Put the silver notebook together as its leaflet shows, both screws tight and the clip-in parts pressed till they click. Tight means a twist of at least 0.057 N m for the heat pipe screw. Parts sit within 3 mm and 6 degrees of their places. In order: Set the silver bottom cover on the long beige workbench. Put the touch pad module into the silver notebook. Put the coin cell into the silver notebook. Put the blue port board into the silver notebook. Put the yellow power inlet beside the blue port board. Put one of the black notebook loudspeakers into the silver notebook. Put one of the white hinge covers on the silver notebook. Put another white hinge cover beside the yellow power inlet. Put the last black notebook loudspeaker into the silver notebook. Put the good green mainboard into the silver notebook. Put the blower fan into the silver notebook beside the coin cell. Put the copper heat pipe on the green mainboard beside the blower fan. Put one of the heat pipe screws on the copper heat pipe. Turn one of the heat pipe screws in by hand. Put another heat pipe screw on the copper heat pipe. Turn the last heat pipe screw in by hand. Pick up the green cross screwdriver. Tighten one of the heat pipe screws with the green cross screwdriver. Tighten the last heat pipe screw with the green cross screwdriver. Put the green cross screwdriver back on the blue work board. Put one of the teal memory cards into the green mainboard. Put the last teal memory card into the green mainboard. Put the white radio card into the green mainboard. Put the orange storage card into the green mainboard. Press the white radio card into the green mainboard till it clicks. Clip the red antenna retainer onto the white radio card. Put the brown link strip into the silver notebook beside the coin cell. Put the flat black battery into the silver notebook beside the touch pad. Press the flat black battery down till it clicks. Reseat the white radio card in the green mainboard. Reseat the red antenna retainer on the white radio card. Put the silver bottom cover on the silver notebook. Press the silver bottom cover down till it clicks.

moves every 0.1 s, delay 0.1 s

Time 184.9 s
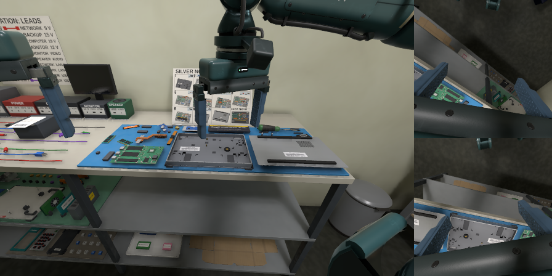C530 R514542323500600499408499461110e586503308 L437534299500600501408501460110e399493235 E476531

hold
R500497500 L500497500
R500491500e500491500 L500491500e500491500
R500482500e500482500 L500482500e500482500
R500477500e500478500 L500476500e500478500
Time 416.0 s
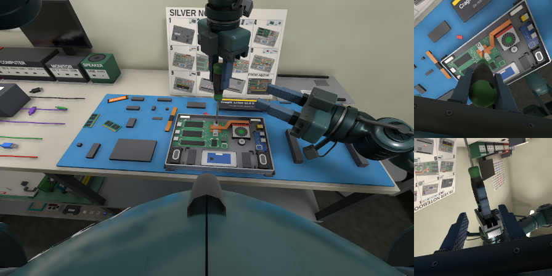C551 R533560324418500557443499418050e634561242 L511565342501600501570500428033e445509306 E500552

L501499504500445500500
L500500504500444500500
L500500504500444500500
L501499504500444500500
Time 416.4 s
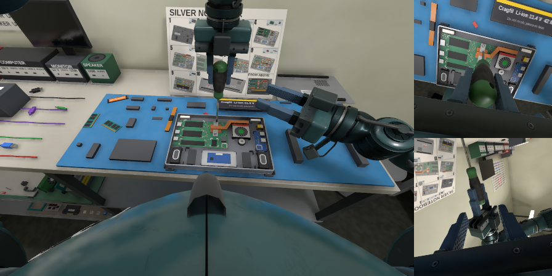C551 R533560324418500557443499418050e634561242 L511565344501600501600499505033e447505304 E500552

L501499504500445500500
L500499504500445500500
L500499505500445500500e510490494
L501499505500444500500
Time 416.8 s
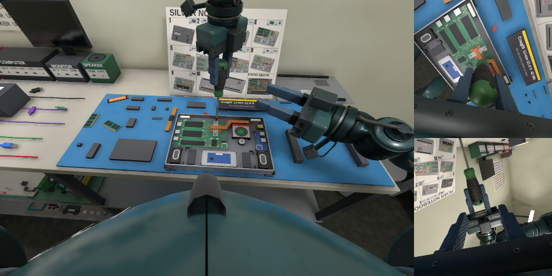C551 R533560324418500557443499418050e634561242 L512565346501600501554499584033e451500301 E500552

L501499504500445500500
L500500503500448500500
L500499502500468500500
L500500501500489500500
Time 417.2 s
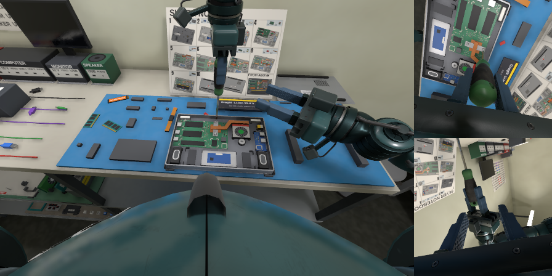C551 R533560324418500557443499418050e634561242 L512565347501600501490499600033e454498299 E500552

hold
L500500500500500500500
hold
L500500500
L498503500499501499500
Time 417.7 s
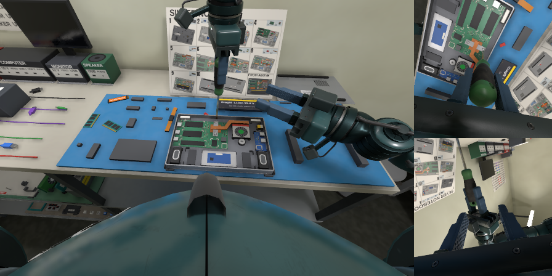C551 R533560324418500557443499418050e634561242 L512565348501600501486499599033e455498299 E500552

L496507500499501498500
L497508500
L499507500
L500506500
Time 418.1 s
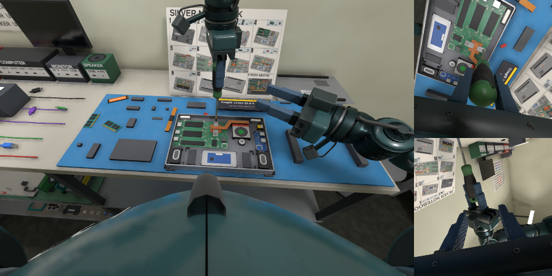C551 R533560324418500557443499418050e634561242 L511567348503600500487501599033e453499300 E500552

L500505500500504500500
L500505500499523500500
L501505500499544500500
L501505500499554500500
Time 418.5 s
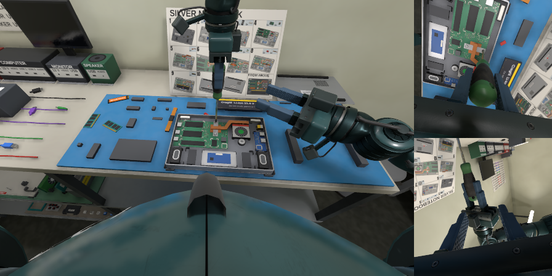C551 R533560324418500557443499418050e634561242 L511568348502600499511500599033e453500301 E500551

L501505499500555500500
L501505499500556500500
L501505500499556500500
L500505500499556500500
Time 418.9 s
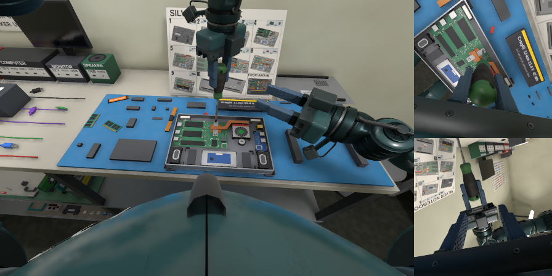C551 R533560324418500557443499418050e634561242 L512568348500600499587501550033e451506304 E500551

L500504500499556500500e498507503
L500504500500556500500
L500504500500556500500
L500504500500556500500
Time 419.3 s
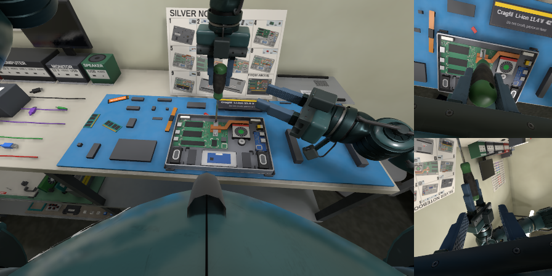C551 R533560324418500557443499418050e634561242 L512568348499600500595501469033e450509306 E500552

L499504500500556500500
L499504500500556500500
L500504501500556500500
L500504501500556500500
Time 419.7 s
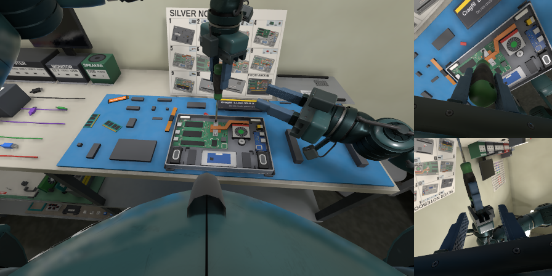C551 R533560324418500557443499418050e634561242 L511568347498600501540502408033e448512307 E500552

L499504501500555500500
L499504501500556500500e493505501
L499504501500556500500e495504501
L500504501500557500500
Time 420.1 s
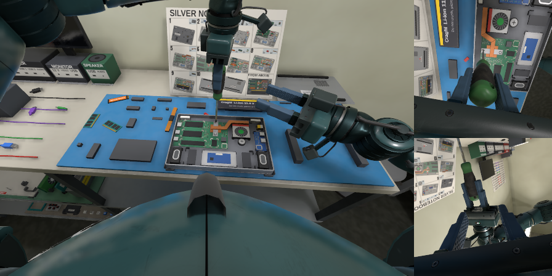C551 R533560324418500557443499418050e634561242 L511568347499600502459502409033e446514308 E500552

L500504501500553500500
L500504501500533499500
L500504501500512499500
hold
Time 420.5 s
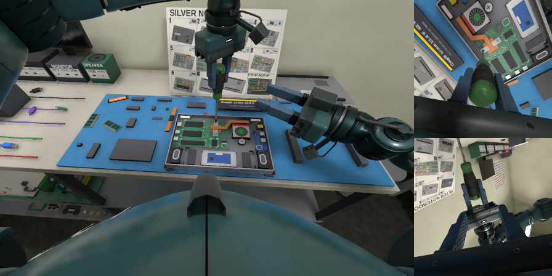C551 R533560324418500557443499418050e634561242 L511568347501600502420502439033e445516309 E500552

hold
hold
L501504501501520500500
L501504501501539500500
L500504501500545499500
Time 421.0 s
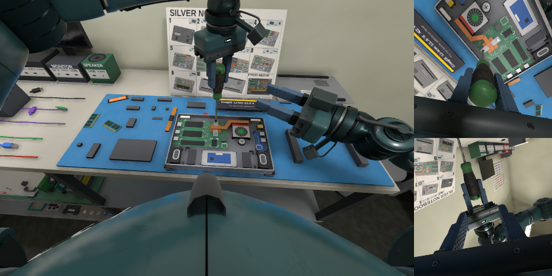C551 R533560324418500557443499418050e634561242 L511568347500600503410502457033e445517309 E500552

L500504501500546499500
L501504501500546499500
L501504501500547500500
L501504500500546500500
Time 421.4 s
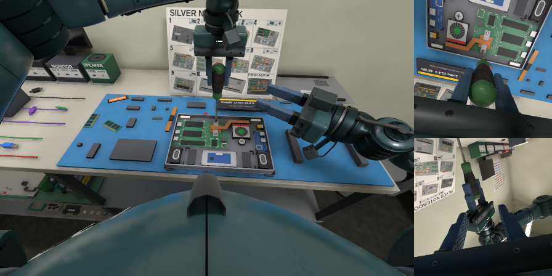C551 R533560324418500557443499418050e634561242 L511568348502600502402502522033e444520310 E500552

L501504500500544499500
L501504500500528499500
L501504500500511499500
hold
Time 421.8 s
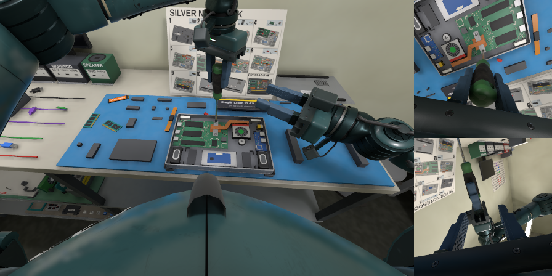C551 R533560324418500557443499418050e634561242 L511568348503600501424501565033e444521310 E500552

hold
L501500500
L501496500
L501492500e500492498
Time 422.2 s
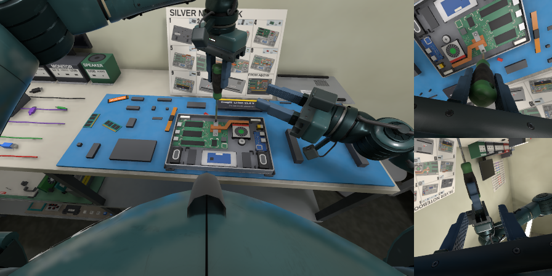C551 R533560324418500557443499418050e634561242 L511568347502600501425501566033e444521310 E500551

L501489500500497499500e501491498
L501491500500477500500
L500496500500455500500
L499500501500445500500
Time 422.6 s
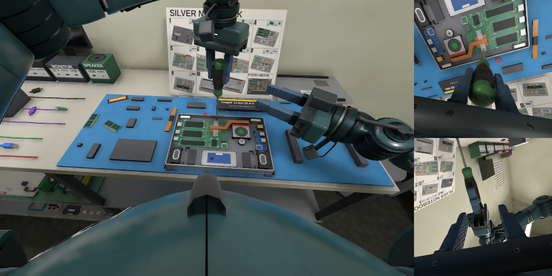C551 R533560324418500557443499418050e634561242 L511565348503600502411502546033e445519309 E500551

L499500501500444500500
L500500500500444500500
L500500500500444499500
L499500500500444500500e502491497
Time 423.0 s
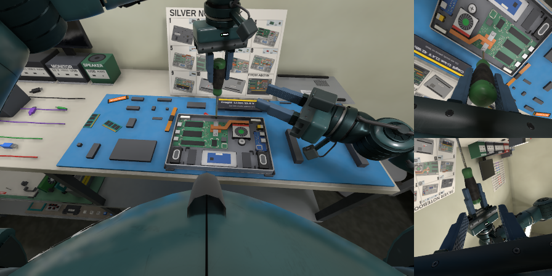C551 R533560324418500557443499418050e634561242 L511565348501600503411502454033e445516308 E500552

L499500500500444500500
L500500500500443500500
L500500501500444500500
L500499500500444500500
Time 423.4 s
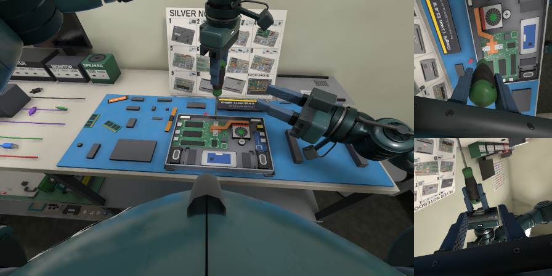C551 R533560324418500557443499418050e634561242 L511566348499600502476502403033e447513307 E500552

L500499500501444500500
L500500500501443500500e504491496
L500500499500443500500
L500499500500444500500
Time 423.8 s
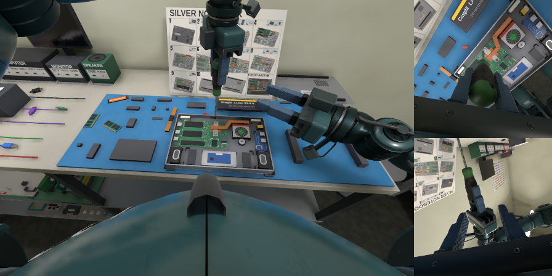C551 R533560324418500557443499418050e634561242 L511565348498600501558502418033e449510306 E500552

L499499500500444500500
L500500500500444500500
L500500499500443500500e503490495
L501499499500444500500
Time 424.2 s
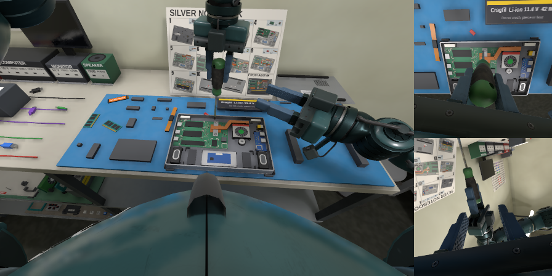C551 R533560324418500557443499418050e634561242 L511565348499600499600501490033e450507305 E500552

L500499500500444500500
L500500500501444500500
L500500500500445500500
L500499499500444500500
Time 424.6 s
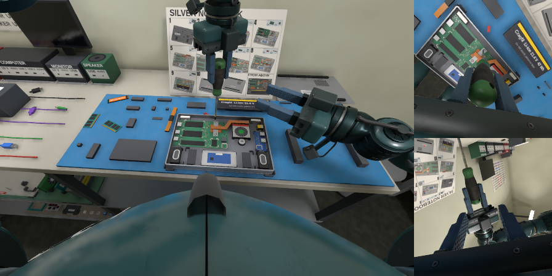C551 R533560324418500557443499418050e634561242 L511565348501600499580500560033e451504303 E500552

L500499500500444500500
L501499500500444500500
L501500500500448500500e507489492
L500500500500467500500
